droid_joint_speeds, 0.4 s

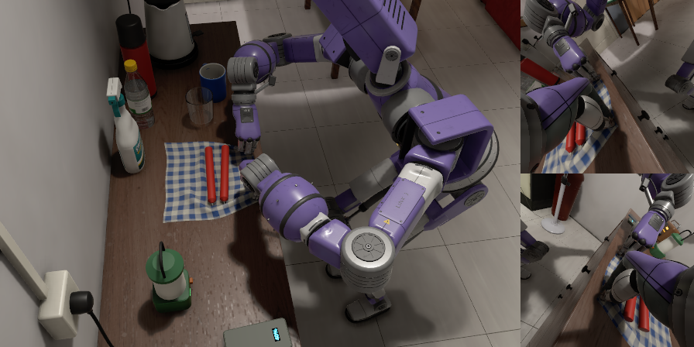R joints 69 54 -31 130 83 -80 -26, 407 -131 16, 7 -2 -100, 15 99 -1, 0, tips 14 37 126, 17 50 125, 6 43 70, -10 40 62. L joints 120 43 -92 115 102 -52 -36, 435 15 16, 7 -2 -100, 17 99 -1, 0, tips 14 -37 125, 17 -50 125, 6 -43 72, -10 -40 63. Torso joints 284. Base. Camera 654 746 985, -20 -62 -76, -95 30 0

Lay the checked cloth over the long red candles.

[0.13, -0.03, 0.02, -0.12, 0.16, -0.11, 0.02, 1.00, 0.000, 0.000, 0.000, 0.000, 0.000, 0.000, 0.000, 0.000, -0.007, 0.000, 0.003, -0.007, 0.05, -0.04, 0.07, -0.12, 0.17, -0.13, -0.02, 1.00, 0.000, 0.000, 0.000, 0.000, 0.000, 0.000, 0.000, 0.000, -0.011, 0.000, 0.000, -0.010, 0.000, 0.000, 0.000, 0.000]
